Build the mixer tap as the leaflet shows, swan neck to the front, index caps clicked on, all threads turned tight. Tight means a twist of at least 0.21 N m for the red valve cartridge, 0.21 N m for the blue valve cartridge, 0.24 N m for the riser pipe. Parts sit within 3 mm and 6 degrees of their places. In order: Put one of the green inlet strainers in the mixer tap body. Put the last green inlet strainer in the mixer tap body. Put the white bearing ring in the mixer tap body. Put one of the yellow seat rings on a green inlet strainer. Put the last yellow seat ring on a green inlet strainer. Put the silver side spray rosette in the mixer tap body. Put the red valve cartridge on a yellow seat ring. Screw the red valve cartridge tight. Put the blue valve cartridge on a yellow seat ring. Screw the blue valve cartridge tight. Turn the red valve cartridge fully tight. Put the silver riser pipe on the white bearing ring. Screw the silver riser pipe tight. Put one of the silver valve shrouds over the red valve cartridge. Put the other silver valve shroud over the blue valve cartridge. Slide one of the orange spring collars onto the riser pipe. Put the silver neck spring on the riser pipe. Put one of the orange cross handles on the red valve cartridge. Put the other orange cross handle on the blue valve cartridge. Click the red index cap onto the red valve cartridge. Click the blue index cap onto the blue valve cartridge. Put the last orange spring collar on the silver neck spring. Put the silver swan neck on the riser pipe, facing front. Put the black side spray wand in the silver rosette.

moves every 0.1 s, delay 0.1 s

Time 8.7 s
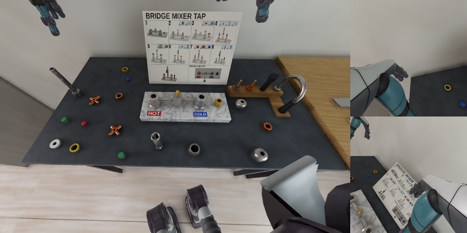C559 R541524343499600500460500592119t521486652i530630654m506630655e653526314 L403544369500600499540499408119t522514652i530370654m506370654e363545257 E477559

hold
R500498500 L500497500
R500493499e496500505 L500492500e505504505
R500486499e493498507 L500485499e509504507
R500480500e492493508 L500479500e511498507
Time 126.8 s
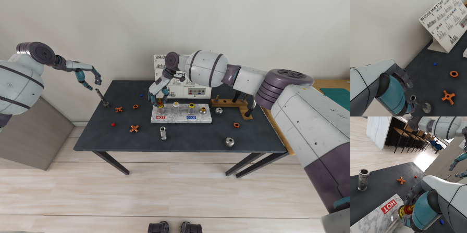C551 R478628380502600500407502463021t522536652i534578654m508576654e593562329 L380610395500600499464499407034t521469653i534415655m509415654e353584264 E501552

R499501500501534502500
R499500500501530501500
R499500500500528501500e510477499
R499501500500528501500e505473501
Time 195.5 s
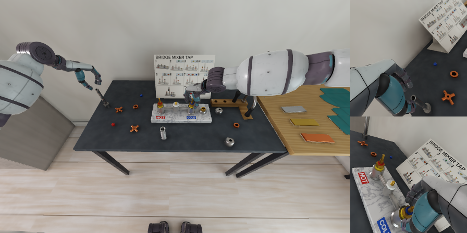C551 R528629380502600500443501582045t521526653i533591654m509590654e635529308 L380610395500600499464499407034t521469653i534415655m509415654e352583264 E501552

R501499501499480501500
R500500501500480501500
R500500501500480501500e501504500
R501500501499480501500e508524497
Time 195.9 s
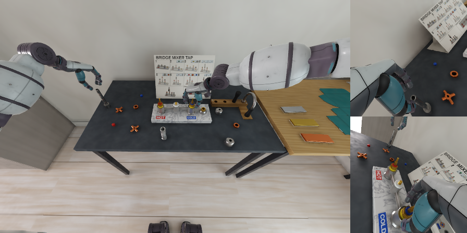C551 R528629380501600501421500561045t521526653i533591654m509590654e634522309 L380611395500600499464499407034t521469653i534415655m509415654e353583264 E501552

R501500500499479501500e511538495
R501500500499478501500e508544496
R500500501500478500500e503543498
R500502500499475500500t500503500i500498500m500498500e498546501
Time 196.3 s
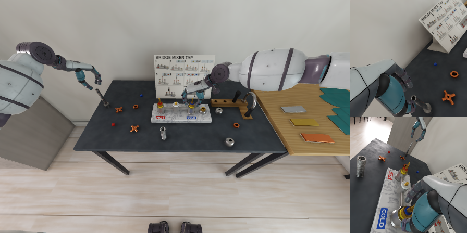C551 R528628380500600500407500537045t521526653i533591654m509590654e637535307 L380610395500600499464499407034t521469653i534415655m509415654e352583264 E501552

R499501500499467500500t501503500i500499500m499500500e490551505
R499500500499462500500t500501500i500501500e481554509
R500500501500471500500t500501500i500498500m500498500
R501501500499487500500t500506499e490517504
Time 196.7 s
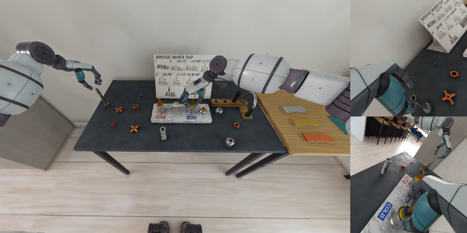C551 R528628380499600501401499487042t521528653i533590654m509590654e633555309 L380610395500600499464499407034t521469653i534415655m509415654e352583264 E501552

Rt500499500i500501500m500501500
Rt500500501i500499500m500499500
Rt500502500i500496500m500496500
R499500501t500504500i500496500m500496500
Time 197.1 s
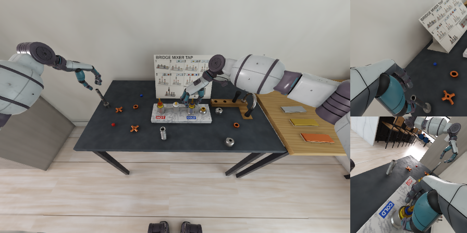C551 R528629380500600500402500481040t521529653i533589654m509589654e631560310 L380610395500600499464499407034t521469653i534415655m509415654e352583264 E501552

Rt500506499i500496500m500496500
Rt500504500i500496500m500496500
Rt500499500i500496500
R500500500i500496500m500496500
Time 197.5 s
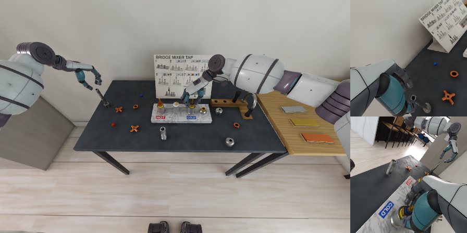C551 R528629380500600500402500481030t521533653i533583654m509583654e630559310 L380610395500600499464499407034t521469653i534415655m509415654e353583264 E501552

Rt500498500i500496500m500496500
Ri500496500m500496500
Ri500501500m500496500
Rt500503500i500499500m500499500
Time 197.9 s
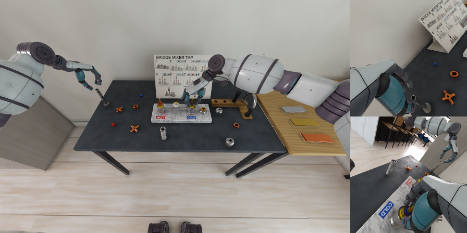C551 R528629380500600500402500481028t521531653i534580655m509579654e630560310 L380610395500600499464499407034t521469653i534415655m509415654e353583264 E501552

Rt501514497i499494498m500495498
Rt502521494i499490497m499492496
R501501500500513500500t502519495
R500500500501530499500t502520494i499490497m499491496e521490485
R500500500501537500500i498490497e523479484
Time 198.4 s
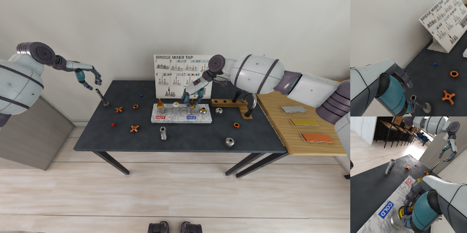C551 R528629380500600499401500488023t521535653i534579654m509578653e632559309 L380610395500600499464499407034t521469653i534415655m509415654e353583264 E501552

R500500500501535501500t503523493i498488496m500490496
R500500500501533501500t504526492i497487496m500488496
R500500500501532500500t506528491i497486496m500489496
R499500498500531500500t507529491i497484495m500489496e508508491
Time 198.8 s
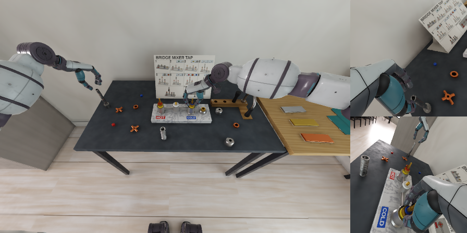C551 R528629381500600500408500539020t518536652i534578654m508575653e640552304 L380610395500600499464499407034t521469653i534415655m509415654e352583264 E501552

R499500498500531500500t509529491e506528489
R498500499501534500500e501543489
R499500499501536499500t514528491m499488495e495548491
R499499500501525499500
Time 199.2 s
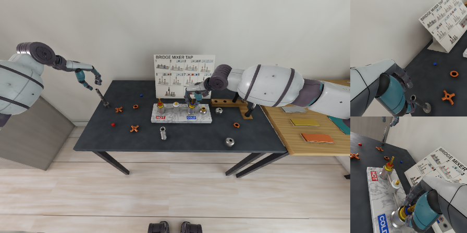C551 R528629380500600499434500575018t512537652i534575654m509575653e642561299 L380610395500600499464499407034t521469653i534415655m509415654e352583264 E501552

R499499500501511499500t519528491e496515498
hold
Rt520529491
R499499499500502500500
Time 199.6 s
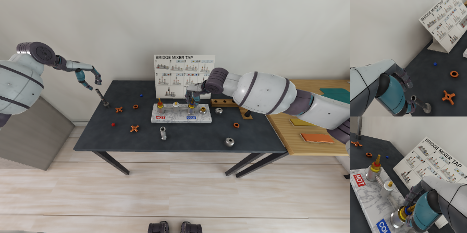C551 R528629380500600500452500588017t512538652i534575654m509575653e641570298 L380610395500600499464499407034t521469653i534415655m509415654e352583264 E501552

R499499499500510500500t521529490
R499499499500519499500
R498499499500524499500t523529490m499487494
R498499499500524499500
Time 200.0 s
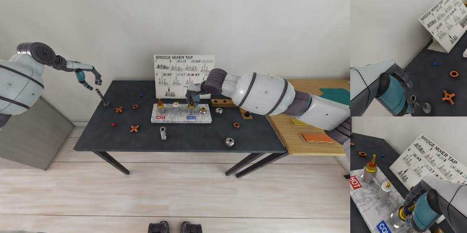C551 R529629380500600500464500593017t512538652i534575654m509575653e639571298 L380610395500600499464499407034t521469653i534415655m509415654e352583264 E501552

R497499499501516499500
Rt524529489i496485494
R497499499500503500500
hold
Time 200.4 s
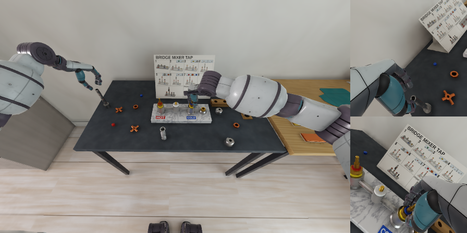C551 R529629380500600501484499599017t512538652i534576654m509575653e637574300 L380610395500600499464499407034t521469653i534415655m509415654e352583264 E501552

hold
R497499500500511499500e491501509
R497499499500521499500
R497499499500526499500
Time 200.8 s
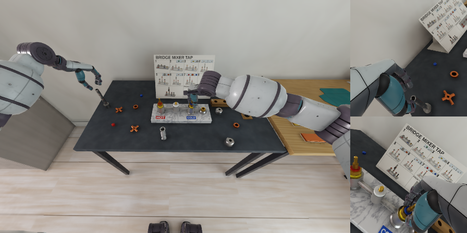C551 R529629380500600500489500599018t512538652i534576654m509575653e636574301 L380610395500600499464499407034t521469653i534415655m509415654e352583264 E501552

R497499500500525499500
R497499499500517499500
Re492500507
Rt527529490i497485495m498486494
